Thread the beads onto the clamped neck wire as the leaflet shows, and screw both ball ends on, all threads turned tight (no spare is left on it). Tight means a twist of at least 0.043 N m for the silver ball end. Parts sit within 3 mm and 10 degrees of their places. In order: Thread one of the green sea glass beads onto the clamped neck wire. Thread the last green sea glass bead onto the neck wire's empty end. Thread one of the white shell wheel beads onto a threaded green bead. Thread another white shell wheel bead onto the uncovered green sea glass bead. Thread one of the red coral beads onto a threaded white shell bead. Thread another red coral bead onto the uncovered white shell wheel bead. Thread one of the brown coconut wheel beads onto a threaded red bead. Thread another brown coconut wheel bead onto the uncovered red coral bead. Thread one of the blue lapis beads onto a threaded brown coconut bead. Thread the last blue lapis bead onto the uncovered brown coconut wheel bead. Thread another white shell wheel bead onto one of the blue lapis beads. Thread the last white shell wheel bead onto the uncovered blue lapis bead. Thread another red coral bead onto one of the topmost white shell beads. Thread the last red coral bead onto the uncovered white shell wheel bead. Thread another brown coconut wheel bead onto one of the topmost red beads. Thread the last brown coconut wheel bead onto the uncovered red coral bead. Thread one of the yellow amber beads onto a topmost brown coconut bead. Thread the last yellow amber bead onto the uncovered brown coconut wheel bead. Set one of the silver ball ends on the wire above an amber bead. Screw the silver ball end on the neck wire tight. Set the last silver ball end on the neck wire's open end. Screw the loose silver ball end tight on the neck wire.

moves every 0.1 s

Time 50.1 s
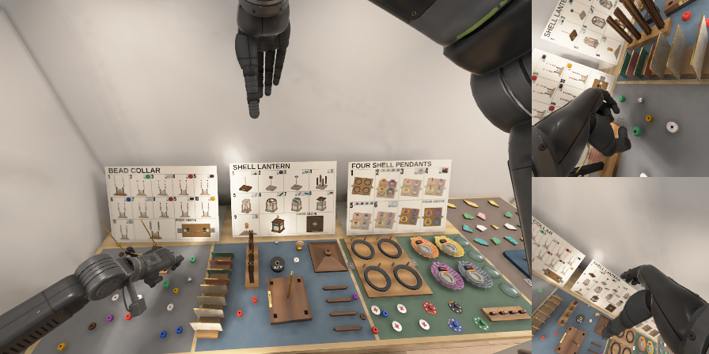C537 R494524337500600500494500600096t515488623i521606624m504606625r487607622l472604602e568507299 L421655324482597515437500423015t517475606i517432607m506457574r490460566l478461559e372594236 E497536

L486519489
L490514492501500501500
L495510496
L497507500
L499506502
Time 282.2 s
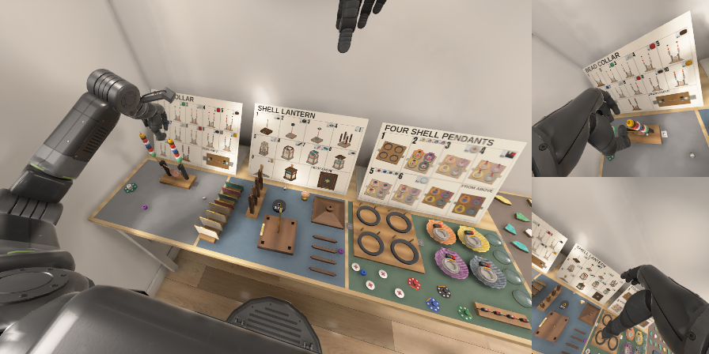C550 R528519336500600500525500597096t515488623i521606624m504606625r487607622l472604602e586502276 L416599379500600500518500402012t517472607i517434608m506456574r490460566l479461559e385581291 E515549

Lt501513513i500484515m499496521
Lt501527517i502470517m498475543
Lt499531512i505468509m500452544
Lt500527504i506478501m500443529
Lt498515499i505490498m502463509
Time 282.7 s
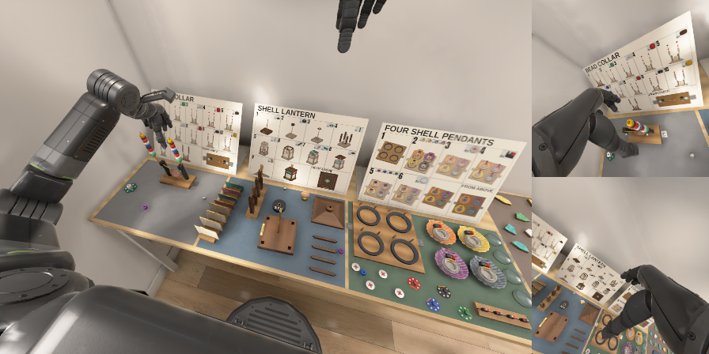C550 R528519336500600500525500597096t515488623i521606624m504606625r487607622l472604602e586502276 L416599379500600500518500402091t518508624i522396625m505406626r490460566l479461559e385581291 E515549

Lt498508499m501479501
hold
hold
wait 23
L501498499t500497501i500501501m500501500
L503495498t500489502i500511502m500506500
